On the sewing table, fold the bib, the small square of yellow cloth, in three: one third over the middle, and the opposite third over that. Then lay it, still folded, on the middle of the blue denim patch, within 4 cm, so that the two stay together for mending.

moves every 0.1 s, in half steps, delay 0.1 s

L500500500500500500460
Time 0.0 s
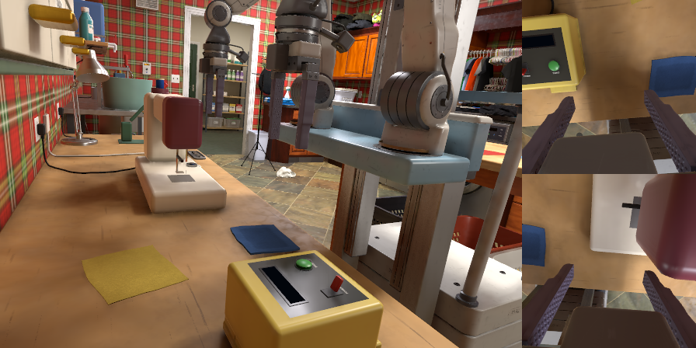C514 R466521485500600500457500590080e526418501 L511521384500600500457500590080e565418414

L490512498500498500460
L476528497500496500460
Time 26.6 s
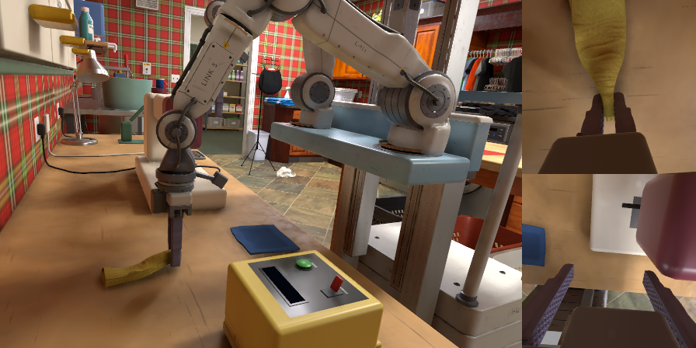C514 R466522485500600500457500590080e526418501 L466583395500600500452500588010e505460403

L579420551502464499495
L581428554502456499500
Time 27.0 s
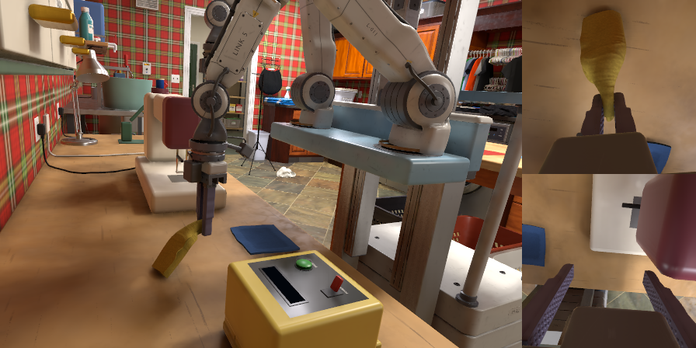C514 R466522485500600500457500590080e526418501 L480570405500600500431500572011e517442410

L567484546499426498500
L565490545500422500500
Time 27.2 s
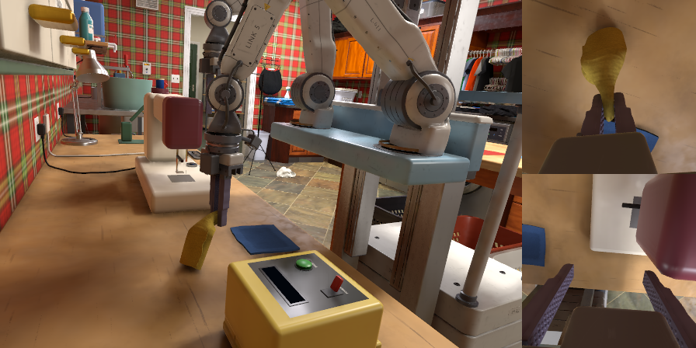C514 R466522485500600500457500590080e526418501 L484568408500600500420500560011e518441412

L565492545502422499500
L566492547502422499500
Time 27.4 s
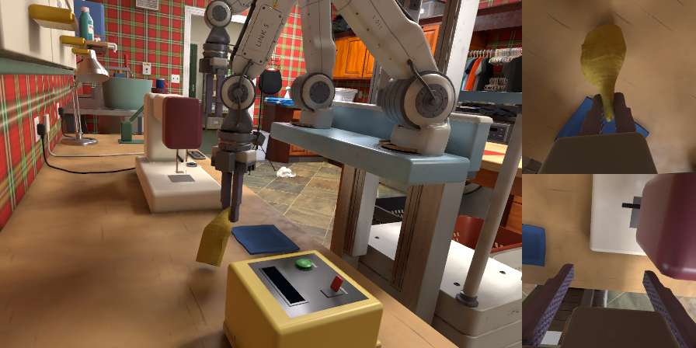C514 R466522485500600500457500590080e526418501 L491567413500600500406500535011e522437416

L566492547500422500500
L566494547500422500500
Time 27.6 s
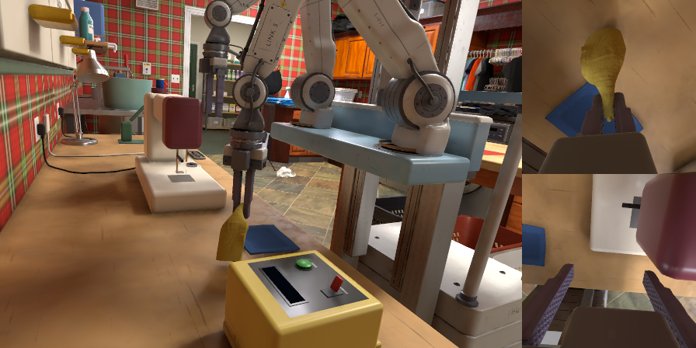C514 R466522485500600500457500590080e526418501 L495567416500600500402500519010e523436417

L566492547500422500500
L564492543500424500500
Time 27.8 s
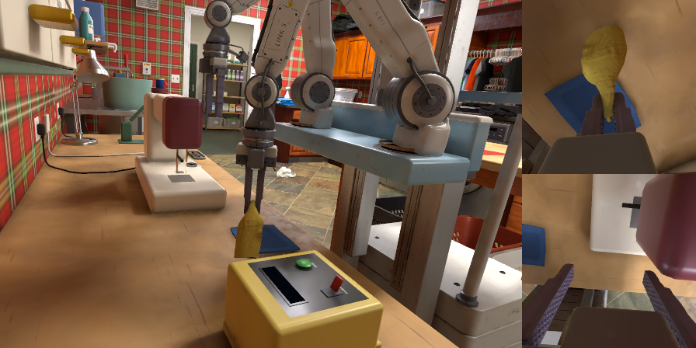C514 R466522485500600500457500590080e526418501 L501566420500600500400500496010e525434419

L554494537500436500500
L540496529500452500500
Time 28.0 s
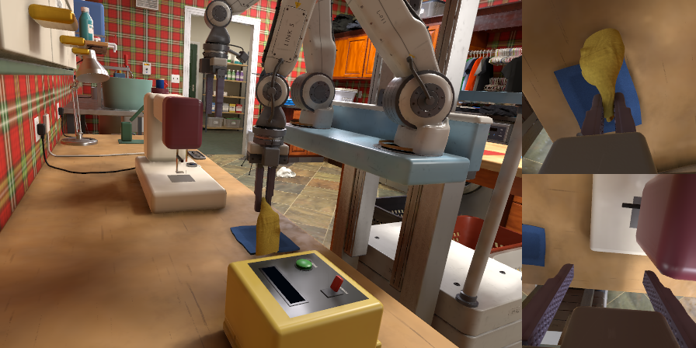C514 R466522485500600500457500590080e526418501 L506565424500600500403500474010e528432422

L525498516502472499500
L511498508502486499500
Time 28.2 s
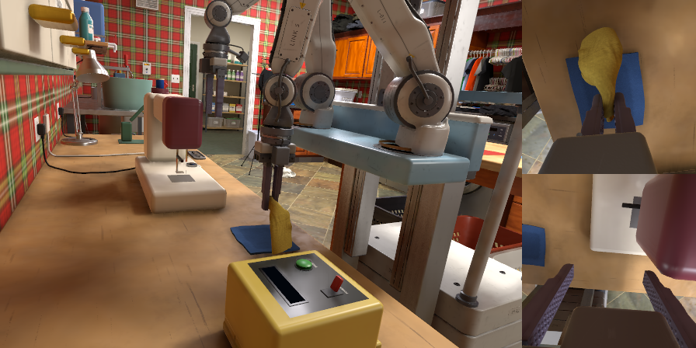C514 R466522485500600500457500590080e526418501 L509565427500600500408500461010e530431424

hold
hold
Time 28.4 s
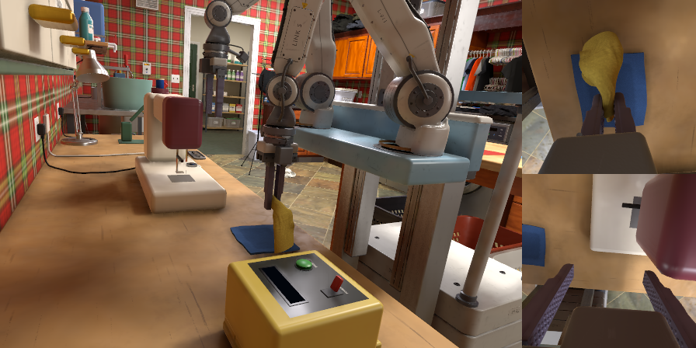C514 R466522485500600500457500590080e526418501 L510565427500600500409500458010e530431425

hold
hold
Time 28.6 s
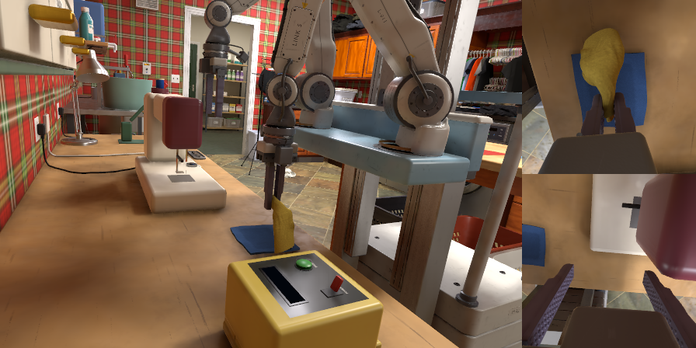C514 R466522485500600500457500590080e526418501 L510565427500600500409500458010e530431425

hold
hold
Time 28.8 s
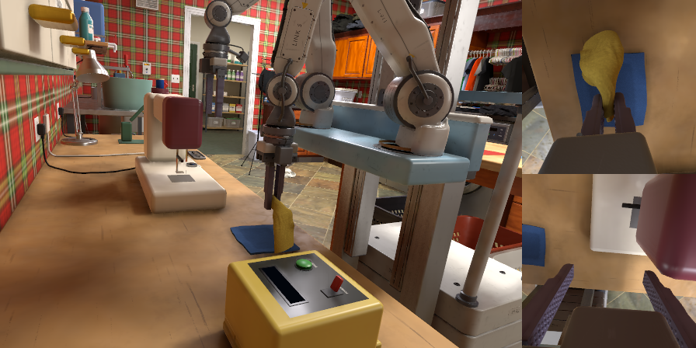C514 R466522485500600500457500590080e526418501 L510565427500600500409500458010e530431425

hold
hold
